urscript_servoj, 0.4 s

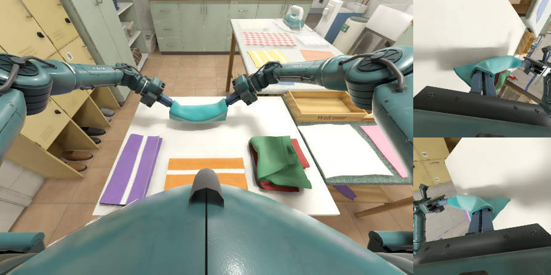R joints 93 18 -133 46 1 58 170, 612 -78 927, 0 76 -65, -1 -65 -76, 4. L joints 92 23 -134 45 0 64 167, 607 138 920, -1 -75 -66, 2 -66 75, 4. Torso joints 416. Base. Head 0 52. Camera 105 0 1337, 62 0 -78, 0 -100 0
servoj([1.6151, 0.3086, -2.3252, 0.8098, 0.0173, 1.0206, 2.9650]) # right
rq_move(247) # right
servoj([1.6002, 0.4021, -2.3340, 0.7826, -0.0065, 1.1178, 2.9139]) # left
rq_move(245) # left
set_torso([0.416])
set_base([0.000, 0.000, 0.0000])
set_head([-0.0013, 0.9010])

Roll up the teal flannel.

servoj([1.6214, 0.3507, -2.3592, 0.9689, -0.0054, 0.8875, 2.9447]) # right
rq_move(251) # right
servoj([1.6061, 0.4556, -2.3596, 0.9498, -0.0345, 0.9820, 2.8911]) # left
rq_move(251) # left
